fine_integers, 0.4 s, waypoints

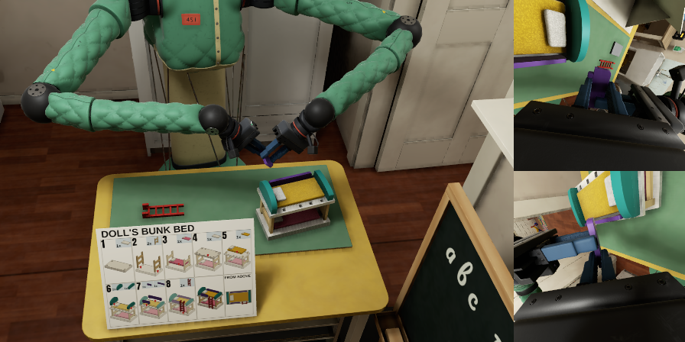R 713 73 264, 1 71 -71, 1 -71 -71, 9. L 745 87 263, 0 -71 -71, -1 -71 71, 27. Base. Camera 1832 -283 1360, -67 21 -71, 26 97 4
71283,7332,26371,-23565,-73,-167,863,74470,8729,26277,23558,-86,52,2708,0,0,0

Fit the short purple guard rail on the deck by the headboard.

71370,7352,26332,-23552,-81,-187,3,74504,8791,26304,23581,-20,-20,4200,-1,2,-1
